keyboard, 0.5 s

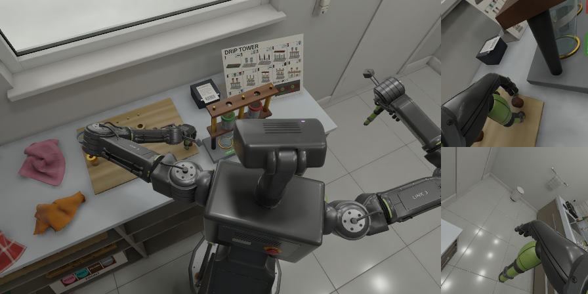R 603 806 628, -1 100 0, 93 1 37, 96, tips 15 -12 123, 21 106 124, 4 106 125, -13 107 122, -28 104 102. L -112 1116 710, 0 100 0, -32 0 -95, 46, tips 15 -15 124, 23 -76 125, 7 -76 125, -10 -40 66, -21 -39 59. Base. Camera 1941, 2 85 52, 100 -3 0

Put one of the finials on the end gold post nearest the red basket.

L> x15 thumb 0 -6 0 index 0 8 0 middle 0 7 0
